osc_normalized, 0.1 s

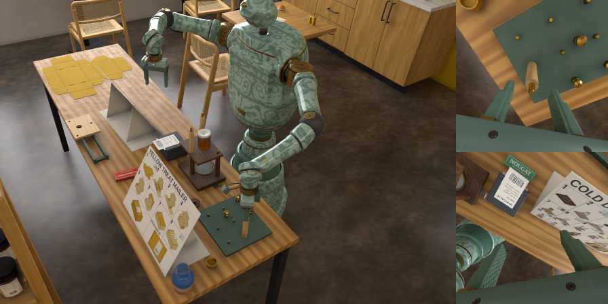R 467 -243 349, 1 0 -100, 66 -76 0, 79. L 517 474 153, -1 1 -100, -71 -70 0, 50. Base. Camera 1222 1173 1292, -49 -58 -65, -78 62 4

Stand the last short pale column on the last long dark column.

[0.000, 0.000, 0.000, 0.000, 0.000, 0.000, -0.44, -0.002, -0.001, -0.070, 0.000, 0.000, 0.000, 0.09, 0.000, 0.000, 0.000]
